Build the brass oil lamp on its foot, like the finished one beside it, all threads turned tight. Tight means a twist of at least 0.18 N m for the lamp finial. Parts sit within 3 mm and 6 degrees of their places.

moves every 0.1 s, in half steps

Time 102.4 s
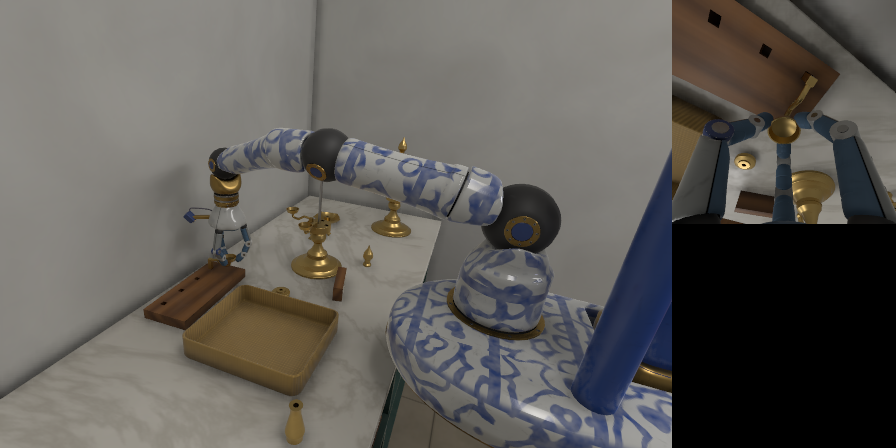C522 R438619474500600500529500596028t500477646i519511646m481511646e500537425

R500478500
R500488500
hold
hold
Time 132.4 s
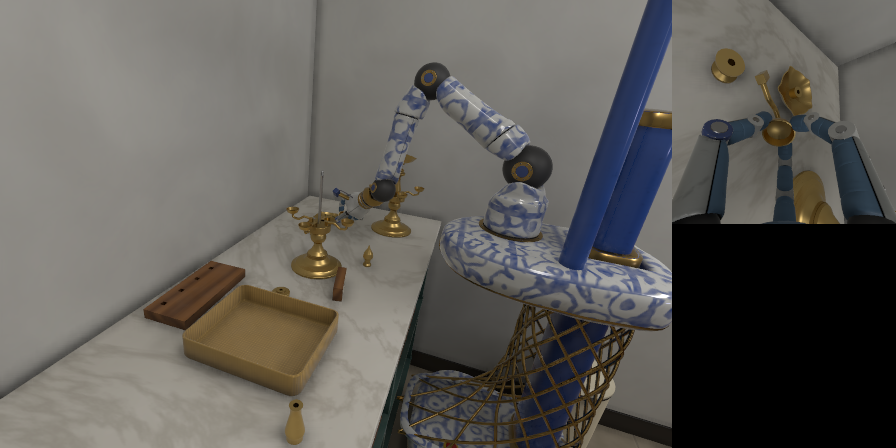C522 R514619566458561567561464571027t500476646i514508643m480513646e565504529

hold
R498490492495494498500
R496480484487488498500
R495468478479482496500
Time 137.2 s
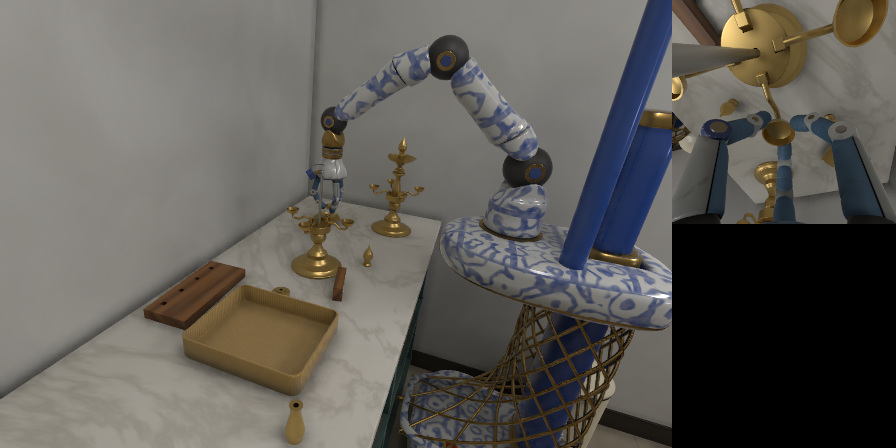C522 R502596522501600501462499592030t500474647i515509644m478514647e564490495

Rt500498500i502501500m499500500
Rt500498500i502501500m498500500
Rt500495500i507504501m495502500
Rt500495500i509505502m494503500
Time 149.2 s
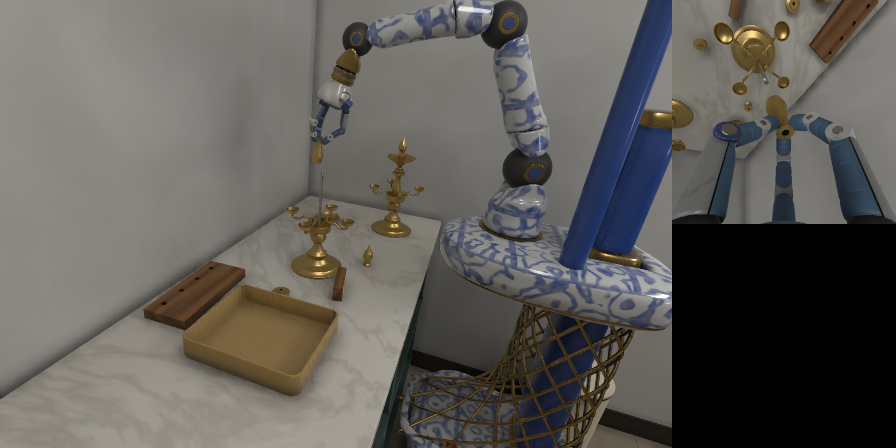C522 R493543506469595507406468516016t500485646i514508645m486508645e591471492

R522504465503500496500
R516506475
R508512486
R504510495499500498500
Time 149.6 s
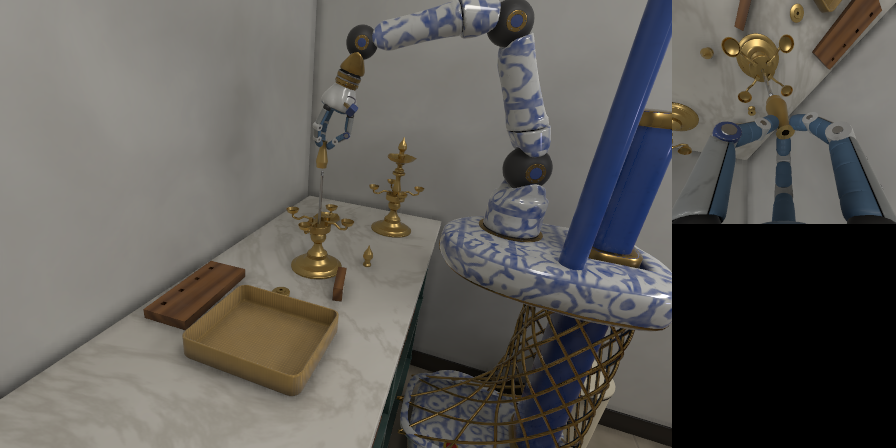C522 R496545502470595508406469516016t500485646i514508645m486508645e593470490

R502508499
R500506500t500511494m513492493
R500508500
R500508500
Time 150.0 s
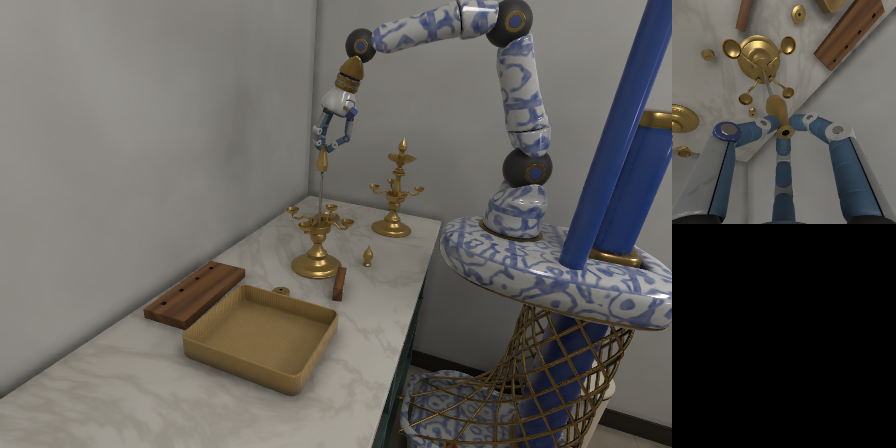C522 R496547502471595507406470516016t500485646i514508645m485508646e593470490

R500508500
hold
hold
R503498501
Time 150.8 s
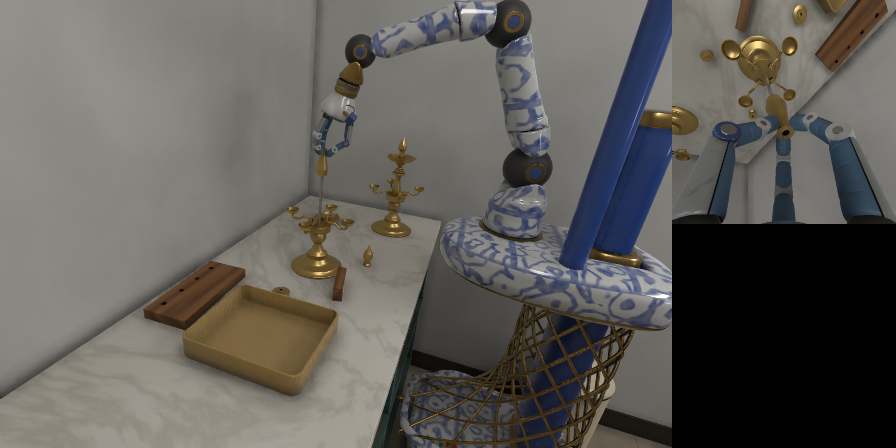C522 R496551502471595507406470516016t500485646i514508645m485508646e592471490

R500554500
R500564500
R500570500
R500572500
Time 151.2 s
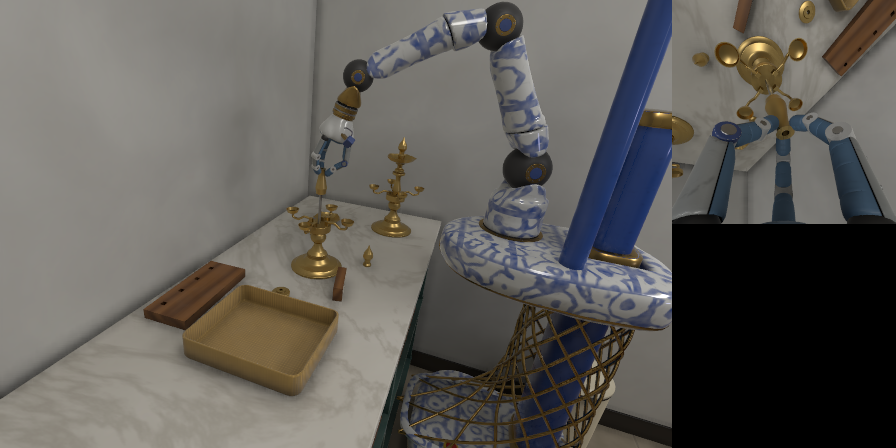C522 R496565502471595507406470516016t500485646i514508645m485507646e588472490

R502572499
R502570499
R500562500i489494495m515493493
R499550498
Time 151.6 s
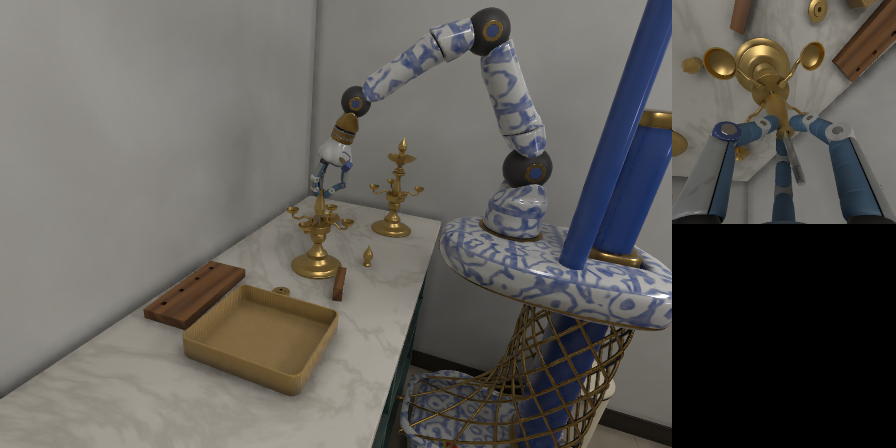C522 R496580502471595507406470516016t500485646i514508646m485508646e582475491

R499536498
R500524500
R500518500
R500514500
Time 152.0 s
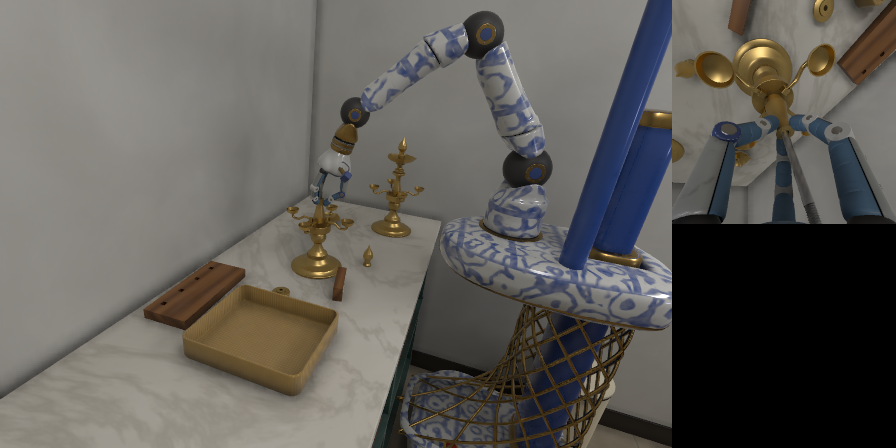C522 R496585502471595507406470516016t500485646i514508646m485508646e579477491

hold
hold
hold
hold
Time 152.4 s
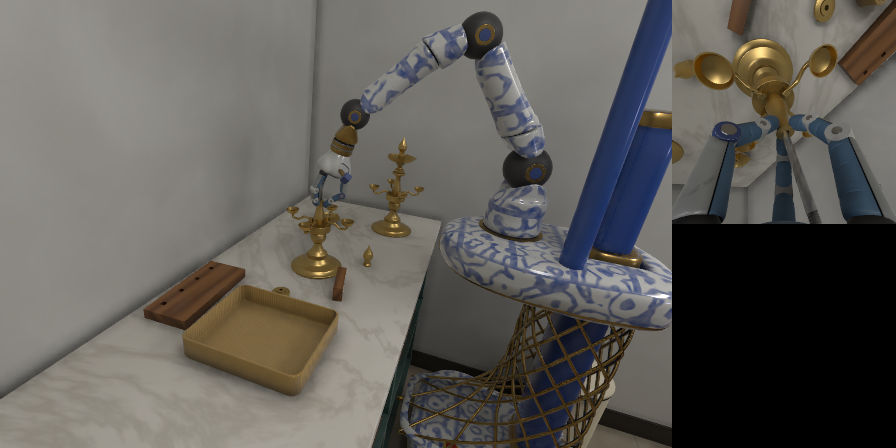C522 R496586502471595507406470516016t500485646i514508646m485508646e579477491

R501502497
R501506497
R500498500
hold
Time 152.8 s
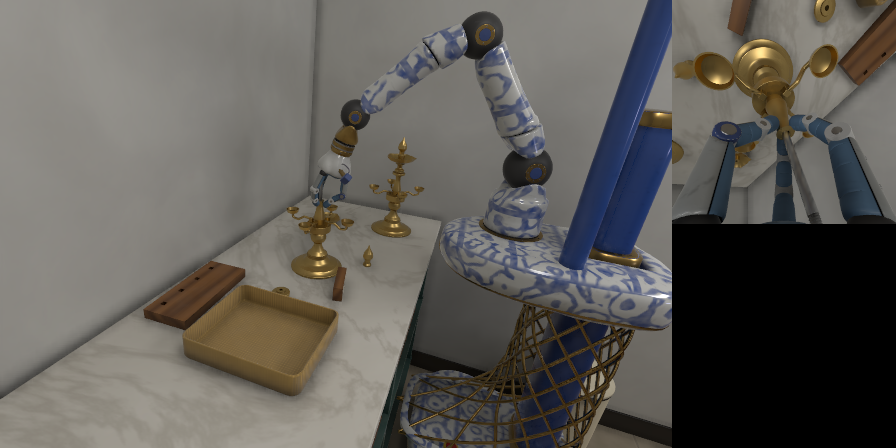C522 R496586502471595507406470516016t500485645i514508646m485508646e579477491

hold
Ri489493494m514492491
hold
hold
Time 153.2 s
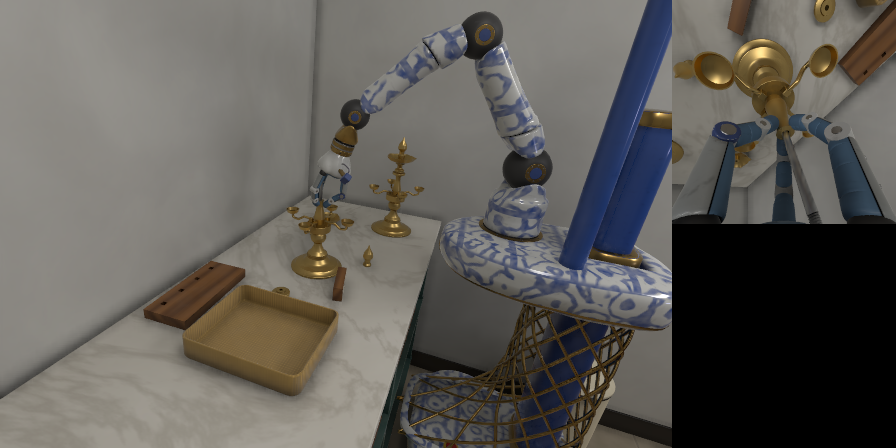C522 R496586502471595507406470516016t500485645i514507646m486508646e579477491

Rt500510495i489495494m513492492
R499500498t500505498i495497498m507496497
Rt500499500i500500501m500500501
Ri501500500m500501500
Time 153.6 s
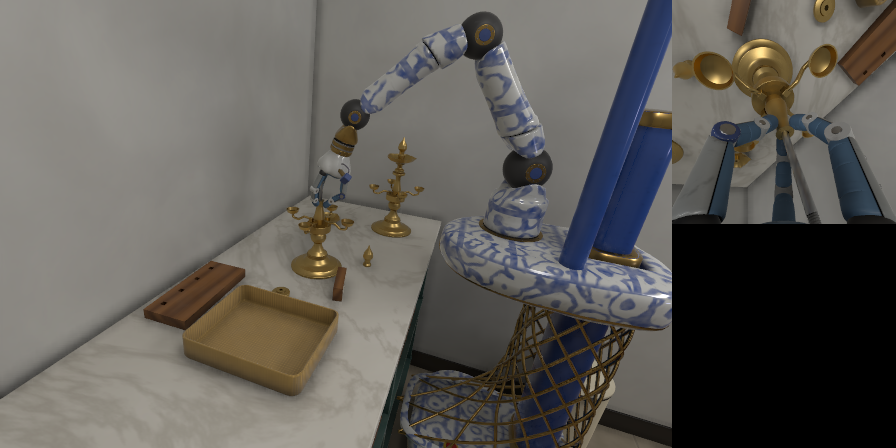C522 R496586502471595507406470516018t500483646i515508647m484508647e579477491

Rt500499500i502501500m499501500
Rt500498499i502501499m499501499
Rt500497500i503502500m498501499
Rt500491500i508505500m493505499
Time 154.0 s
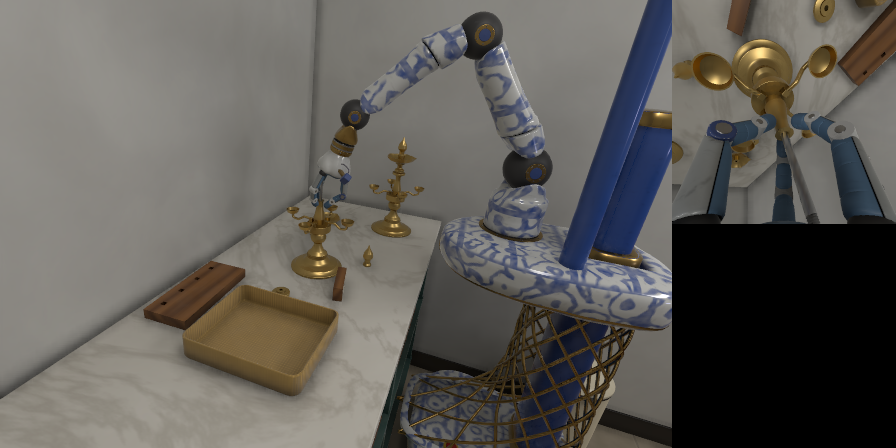C522 R496586502471595507406470516024t500480646i517509646m482510646e578478491

Rt500492501m493505500
Rt500494501m495503501
Ri503502501
hold
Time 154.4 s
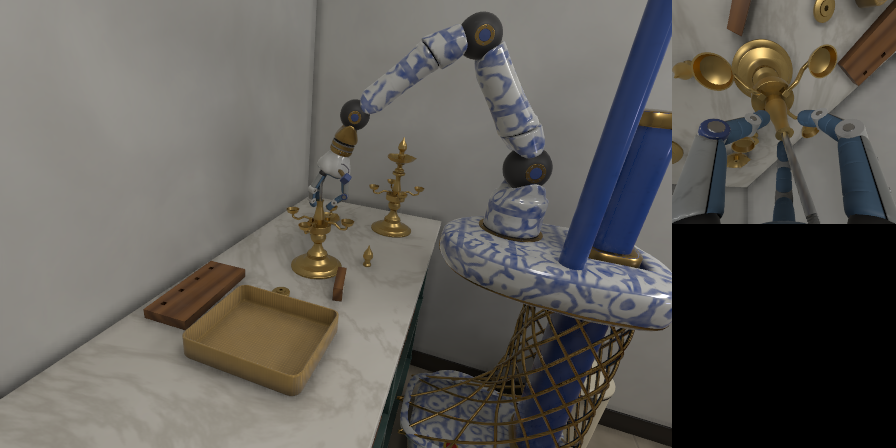C522 R496586502471595507406470516039t500473647i524513646m476514647e579478491

Rt500499500
hold
hold
R509484500
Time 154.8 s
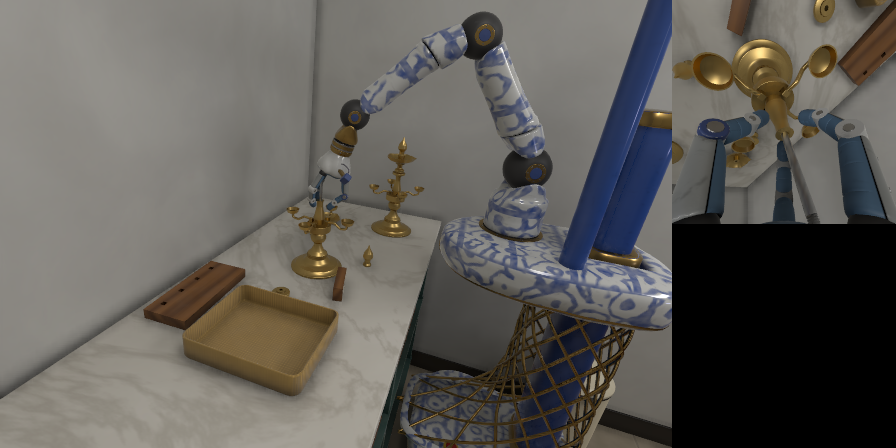C522 R496586502471595507406470516040t500472647i524514647m476514647e579478491

R517468497
R534460495
R544460492t500497500i502502500m498501500
R544464492t500492500i507504500m493504500
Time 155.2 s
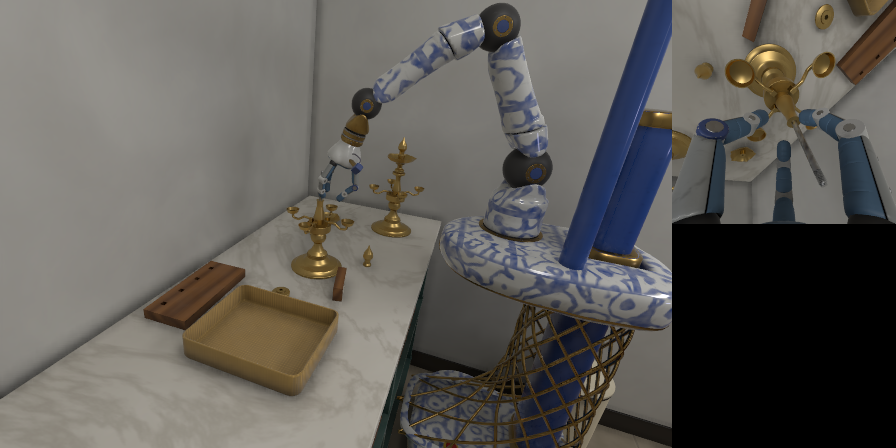C522 R503578501470595507406470516043t500470647i525514647m475514647e587473490

R536472494t500490500i509506500m491506500
R524490489500494500500
R513506479498488501500t500496500
R507522464499480503500m498501500
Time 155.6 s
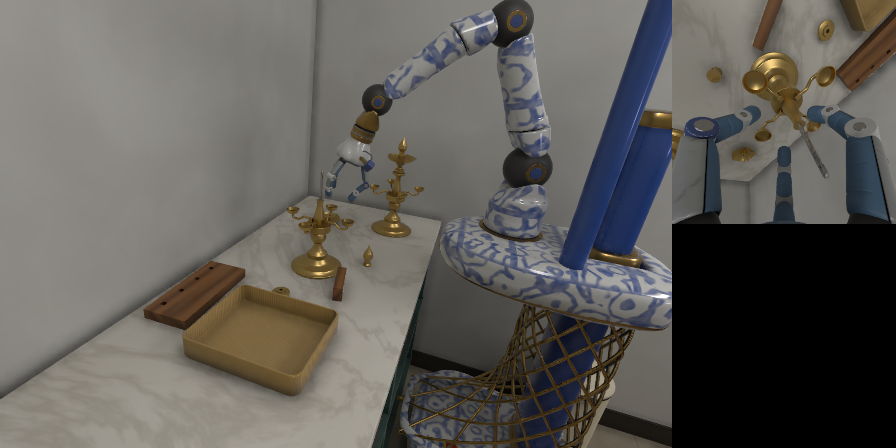C522 R508576497469595505406469511061t500461647i533520647m467520647e593470490

R505536447500472504500
R503548427501464506500
R500556413504458507500
R493562405508454507500
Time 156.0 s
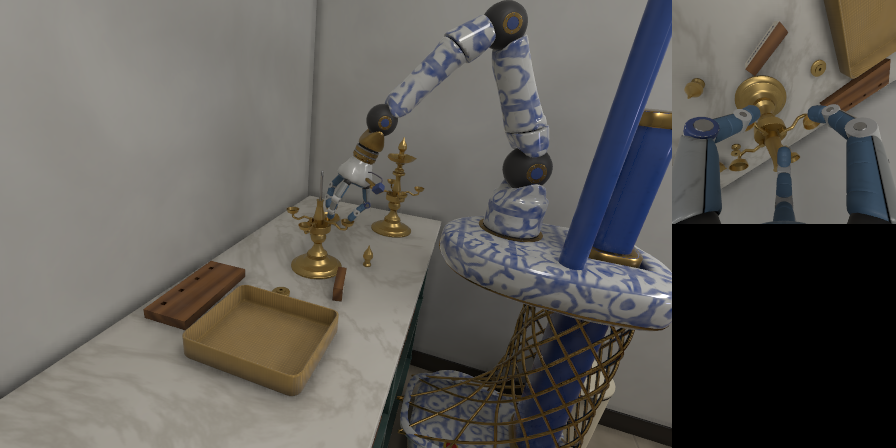C522 R508587481465594499408465484062t500461647i534520647m466520647e589472488

R484562401510450506500
R474562407513448502500
R462564416517448497500
R446566432518446492500
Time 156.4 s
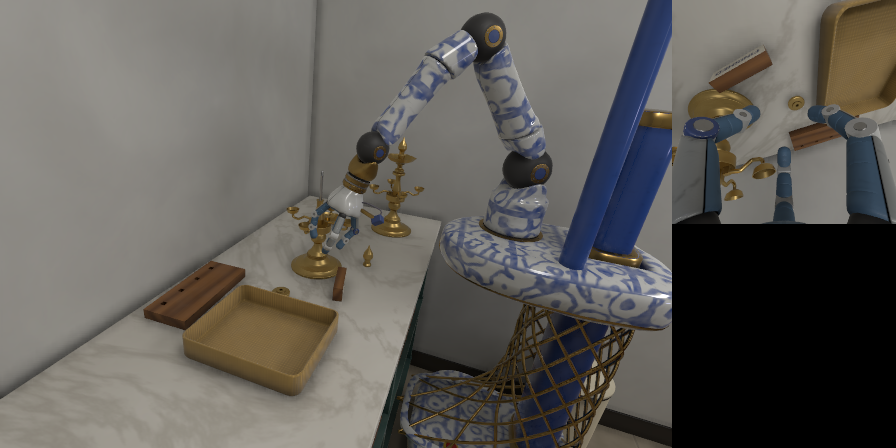C522 R501600462466594496421469447062t500461647i534520647m466520647e576479480

R435566449517444486500
R425564473514444481500
R422564491512446477500
R426558507510452476500
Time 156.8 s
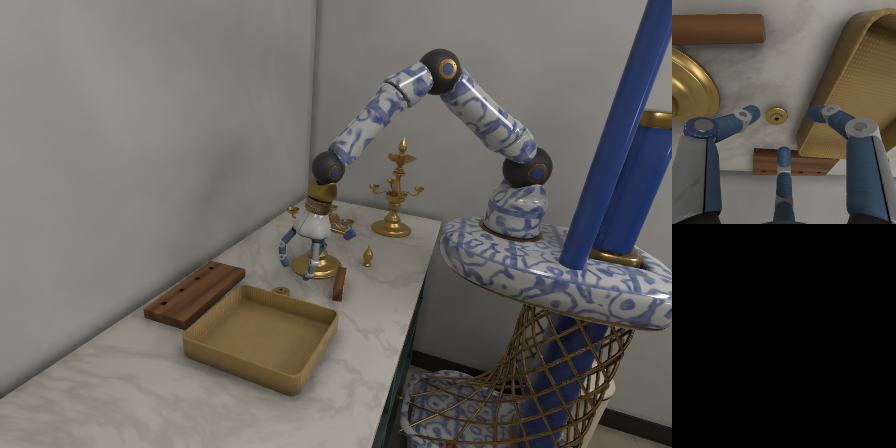C522 R486614457483599496445487417062t500461647i534520647m466520647e557498482

R435552515504460479500
R449544519502468483500
R458538519500474488500
R473528513501482493500
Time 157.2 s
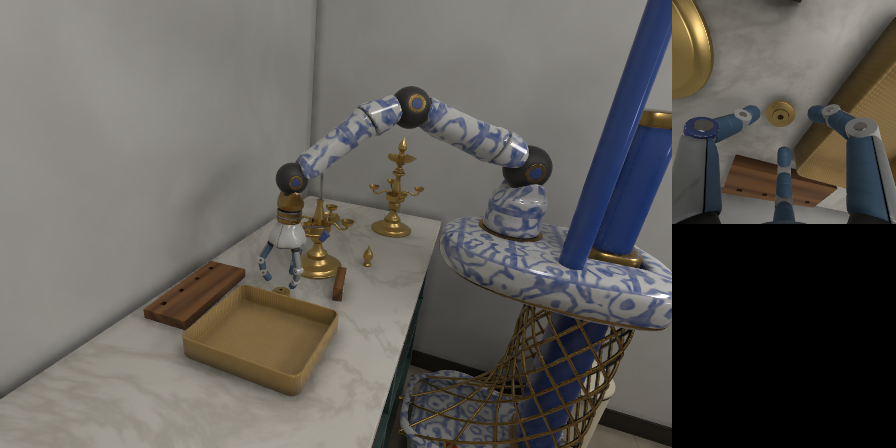C522 R476623460497600495464494407062t500461647i534520647m466520647e545518487

R484522509500490496500
R493512504
hold
hold
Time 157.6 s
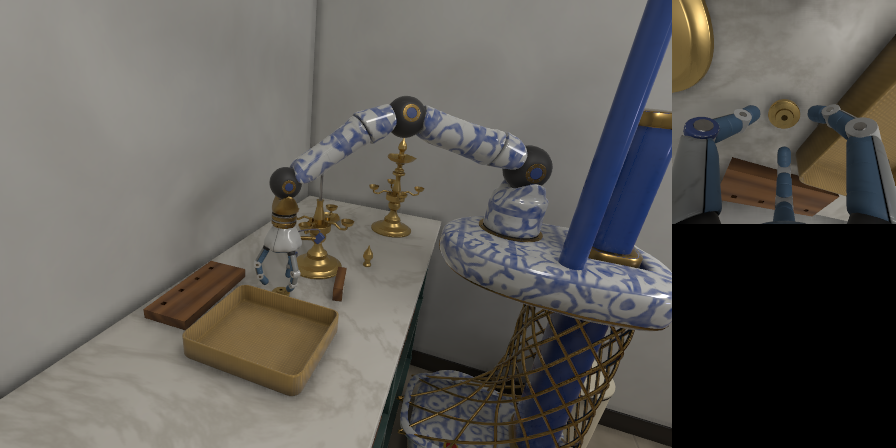C522 R475626461498600495466495406062t500461647i534520647m466520647e543524487

hold
R500512500
R500524500
R499528498
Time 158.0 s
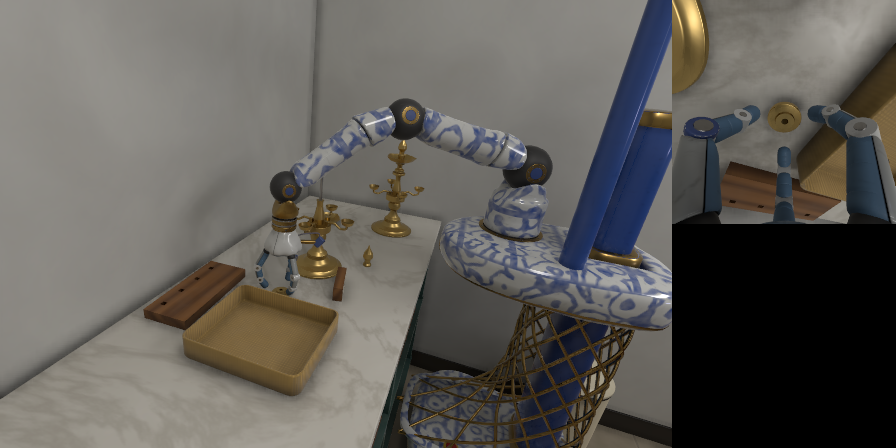C522 R475629461498600495466495406062t500461647i534520647m466520647e543525487

R501526497
R502520499
R500516500
R500508500
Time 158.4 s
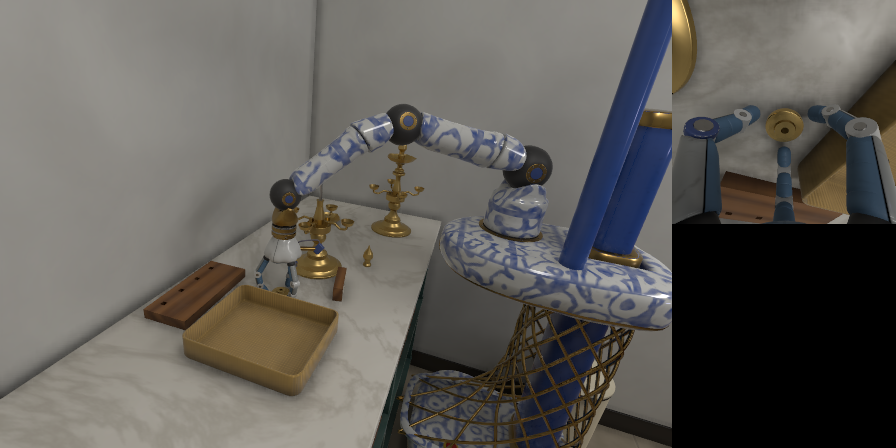C522 R475633461498600495466495406062t500461647i534520647m466520647e542528486

hold
hold
Rt500503500i497498500m503498500
Rt500505500i495497500m504497500
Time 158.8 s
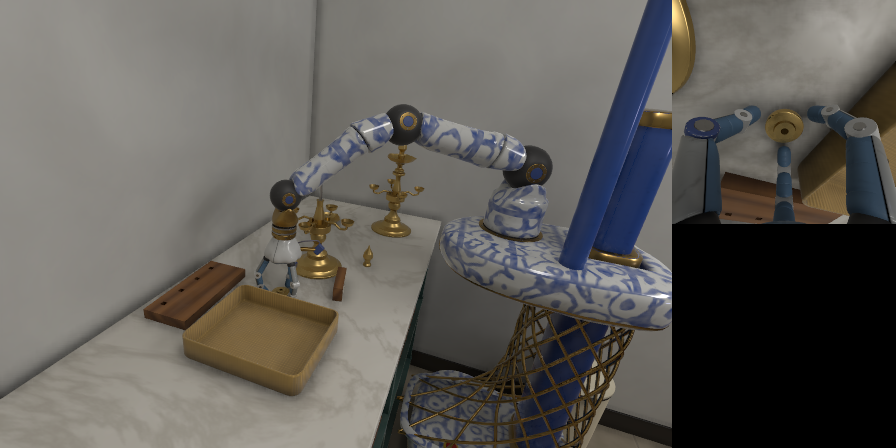C522 R475633461498600495466495406059t500463647i532519647m468519647e542528486

Rt500505500i495497500m505497500
Rt500505500i495497500m505497500
Rt500505500i495497500m505497500
Rt500505500i495497500m505497500
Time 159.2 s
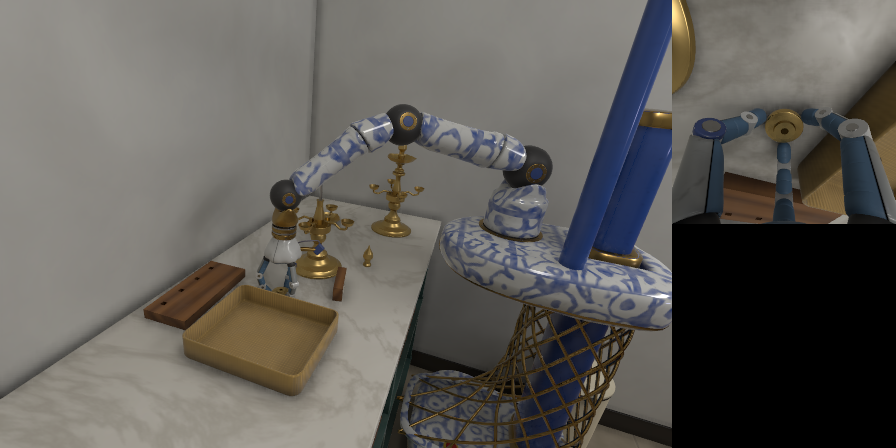C522 R475633461498600495466495406045t500469647i526515647m473515647e542528486

Rt500505500i495497500m505497500
Rt500505500i499499500m505497500
Rt500506498i492495497m507496497
Rt500515493i479488489m520489490
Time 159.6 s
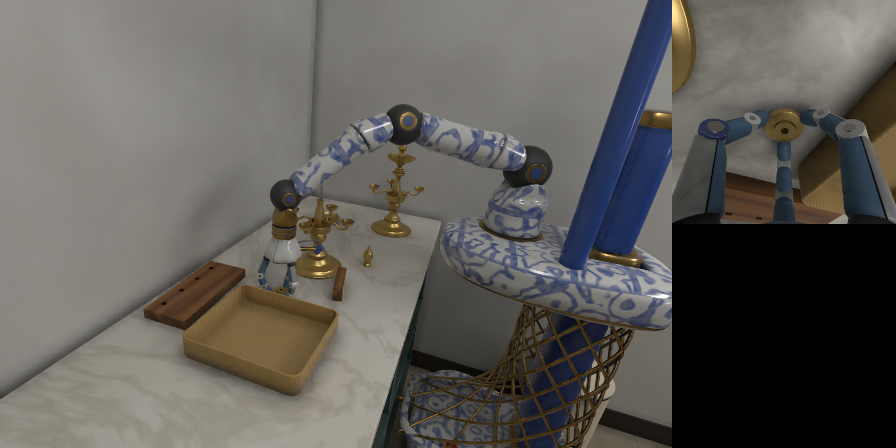C522 R475633461498600495466495406040t500472647i524515647m476514647e542528486

Rt500519491i474485486m524486486
Ri476486487m523486488
Rt500521491i473484485m526485486
Rt500523489i471482482m529483483
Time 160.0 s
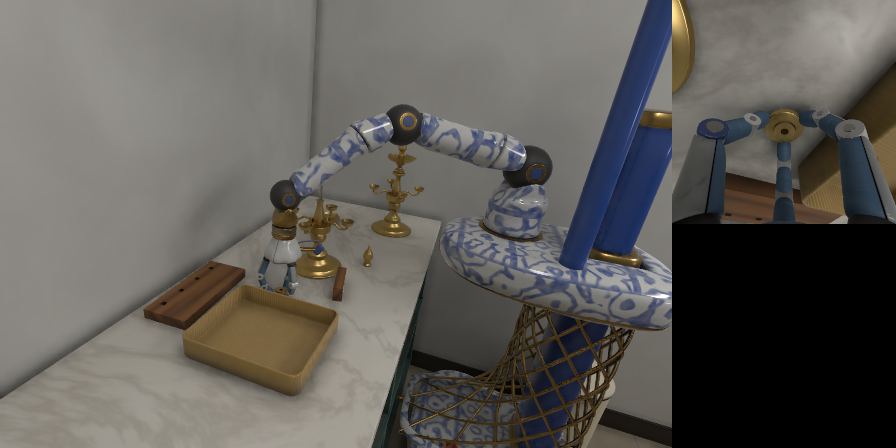C522 R475633461498600495466495406038t500473646i523514646m477514646e542528486

Rt500525487i468481479m531482480
hold
Rt500525488
R500496500i469480480
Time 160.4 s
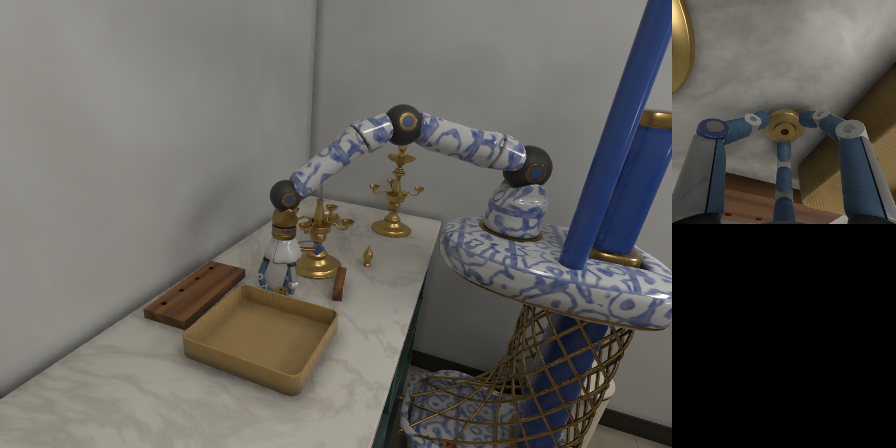C522 R475633461498600495466495406038t500473646i523515646m477514646e542528486

R500478500
R498458501500502500500
R489438501499508503500
R479424503500514504500
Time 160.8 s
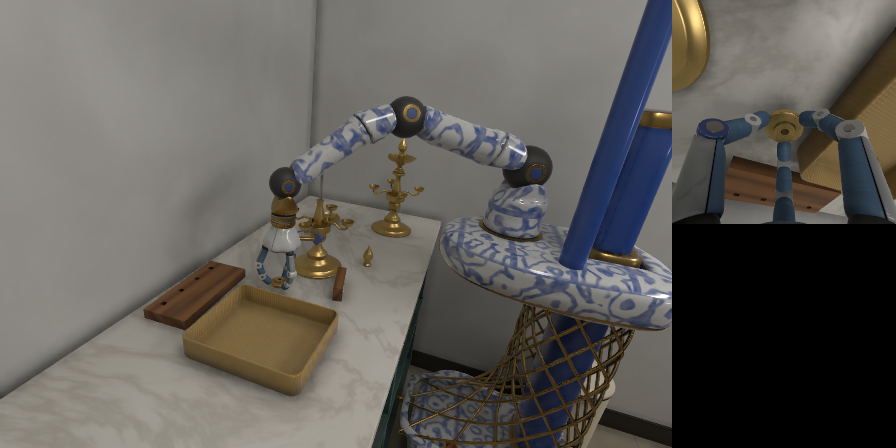C522 R473624461496600495463494407038t500473646i523515646m477514646e543524486

R467408514501524506500
R463400528502534508500
R466392542501540511500
R475392553501540511500
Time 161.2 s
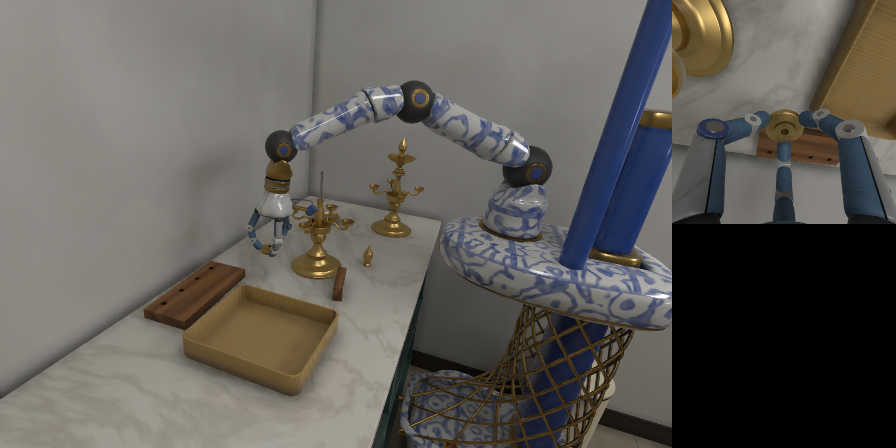C522 R466603467489599498442492419038t500473646i523515646m477514646e546515487

R488394564499538507500
R499398569497538506500
R512402571496538505500
R521402575497540502500
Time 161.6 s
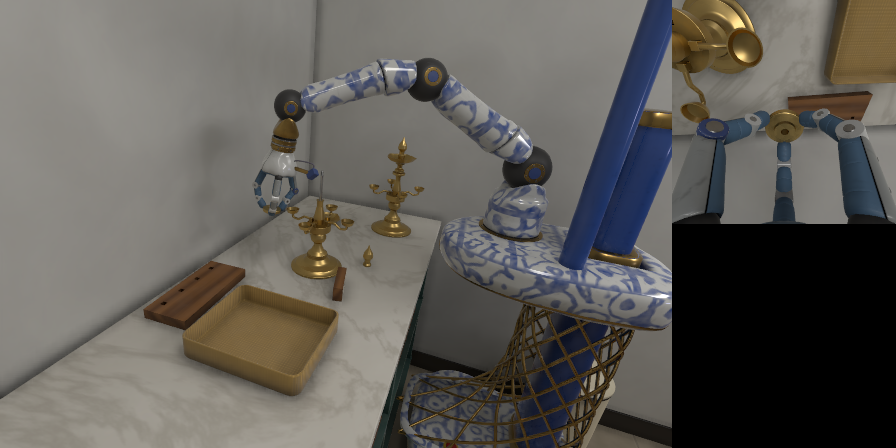C522 R466581482484599499422487439038t500473646i523515646m477514646e553502492

R530408579496542500500
R538414577495542498500
R549420576494544497500
R559426573494546494500
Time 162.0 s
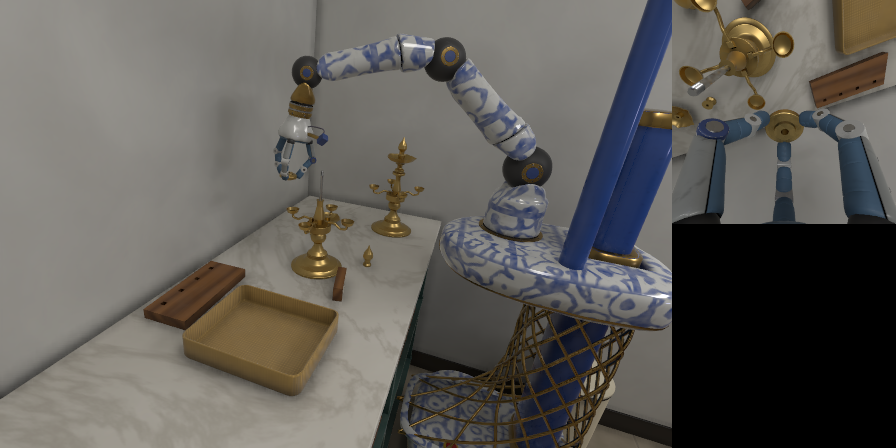C522 R475564498485599500407486467038t500473646i523515646m477514646e563491498

R562442562495546491500
R560458551494546490500
R553474534497540490500
R547484527497534490500
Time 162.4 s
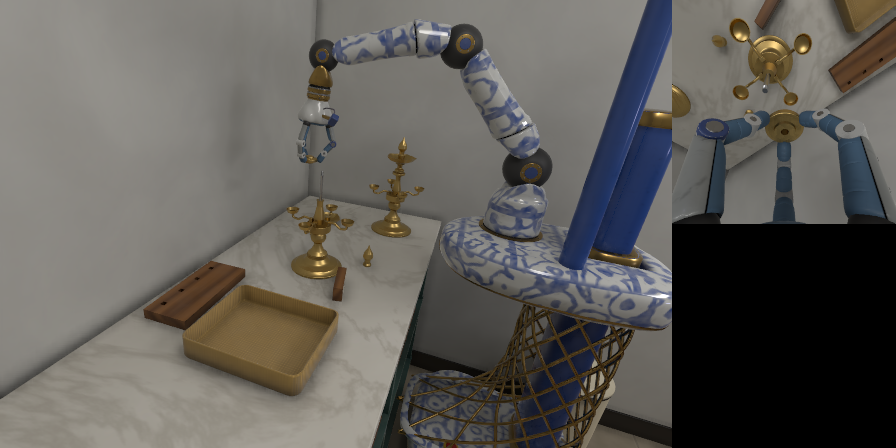C522 R487556508491600500400491498038t500473646i523515646m477514646e572483500

R536492515498524492500
R523496508499516494500
R511498503501508497500
Ri469479480m532482480
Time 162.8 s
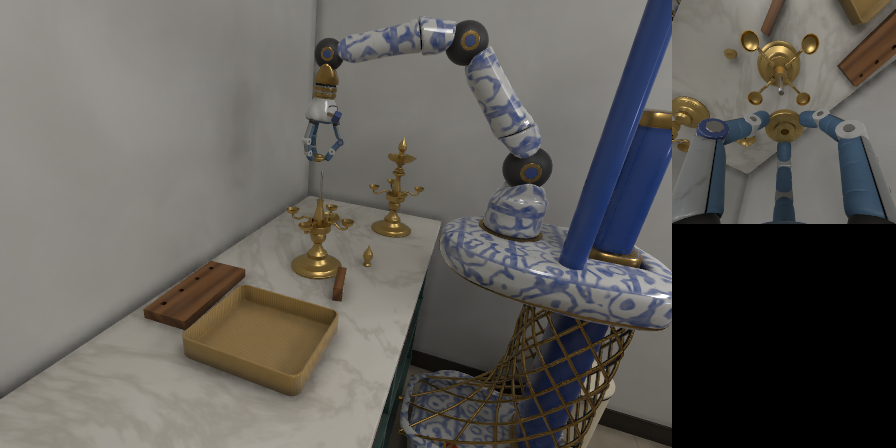C522 R492555510494600500401494509038t500473646i523515646m477514646e575481500

hold
hold
R507500487
R515502473502500499500
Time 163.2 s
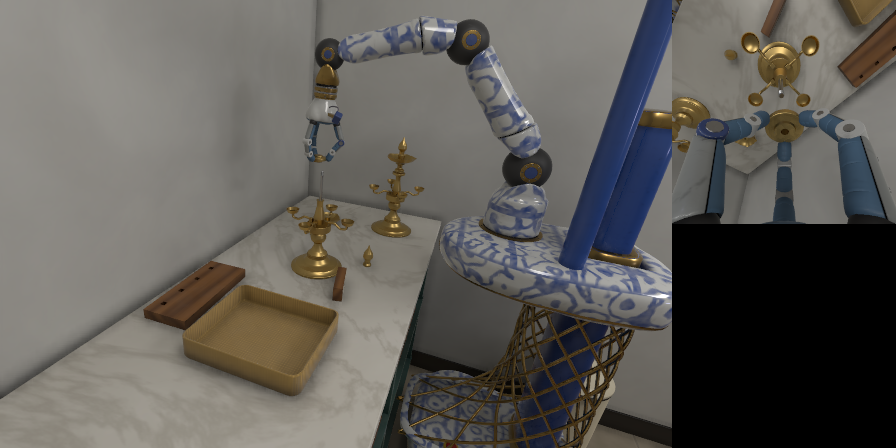C522 R492556508494600501401494508038t500473646i523514646m477514646e575481499

R518504467
R517506468504500500500
R512510477
R508512489
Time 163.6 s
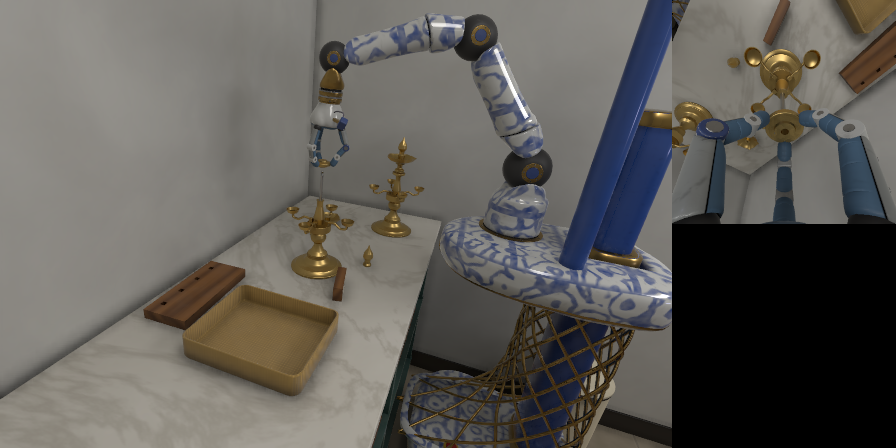C522 R496558502495600503401494508038t500473646i523514646m477514646e578478496

R503510496
R502508499
R502506499
R500508500
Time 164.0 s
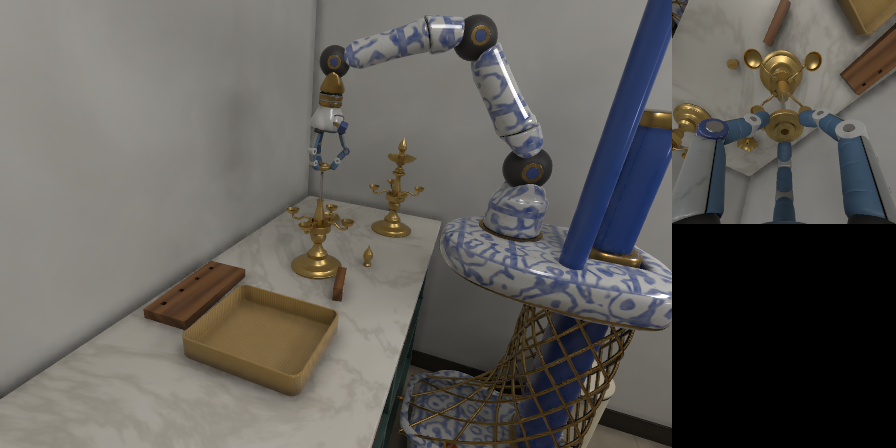C522 R496560502495600503401494508038t500473646i523514646m477514646e578478496

R500508500
R500508500
R500504500
hold
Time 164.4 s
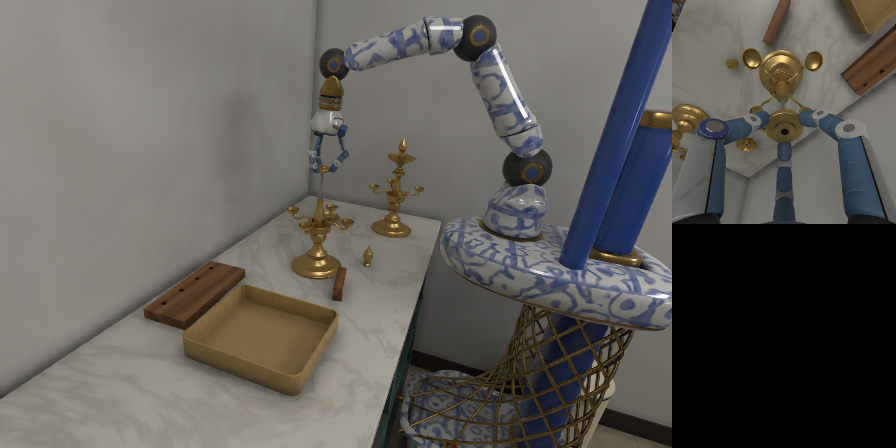C522 R496561502495600503401494508038t500473646i523514646m477514646e577479496

hold
hold
R502514499
R502532499
